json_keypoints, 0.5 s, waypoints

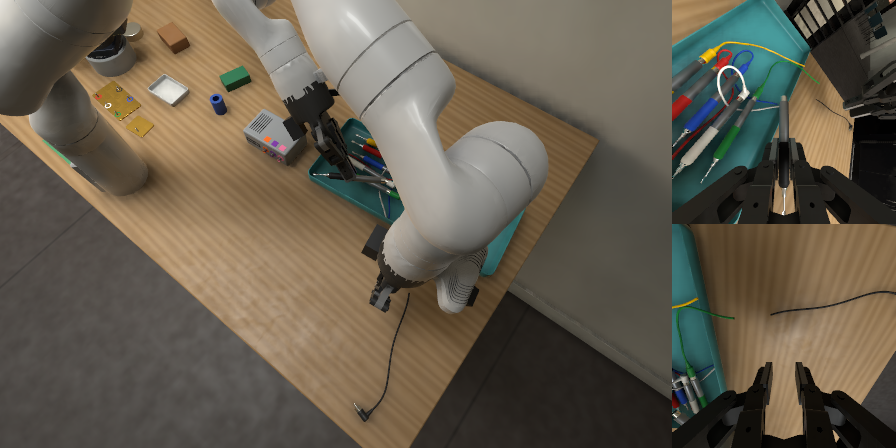R 542 -631 103, -9 7 -99, -60 -80 0, 26. L 502 -422 93, 40 -63 -66, -18 -76 62, 11. Camera 456 -775 654, 3 40 -92, 99 -12 -2
{"right": {"points": [552.8, -638.7, 222.6, 555.8, -612.1, 103.4, 528.5, -649.0, 103.3]}, "left": {"points": [454.1, -345.8, 172.6, 499.4, -433.5, 102.6, 505.0, -410.0, 83.6]}}

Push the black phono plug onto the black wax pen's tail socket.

{"right": {"points": [489.9, -793.2, 193.7, 508.0, -778.7, 73.8, 470.2, -804.8, 73.7]}, "left": {"points": [371.4, -357.3, 174.9, 432.9, -430.5, 101.6, 433.7, -414.7, 89.3]}}
